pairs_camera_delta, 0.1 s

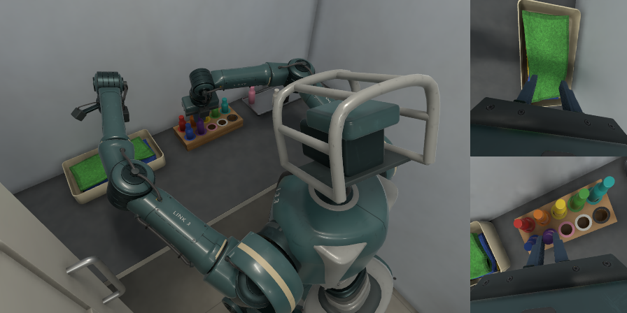R -125 -137 1028, -14 36 92, 92 -29 25, 18. L -372 -58 900, -25 60 76, -39 -78 49, 44. Base. Camera 781, -2 -67 -75

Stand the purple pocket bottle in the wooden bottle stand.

R: position x=+0 y=+3 z=+4 rotation rx=+0.0 ry=+0.0 rz=+0.1 grip=-6 | L: position x=+0 y=+0 z=+0
